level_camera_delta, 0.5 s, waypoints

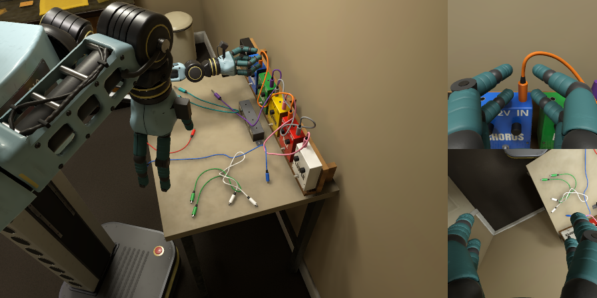R -115 443 354, 0 100 0, 23 0 97, 112, tips 19 -66 131, 19 66 131, -19 66 131, -19 -66 131. L 81 714 971, 97 0 26, 26 1 -97, 23, tips 19 20 131, 19 -19 131, -19 -19 131, -19 19 131. Base. Camera 888, -3 78 62, 100 4 0

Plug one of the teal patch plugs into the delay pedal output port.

R499500500500500500500 L424497491489521564499t500500500i500500500m500500500r500500500 B500500500
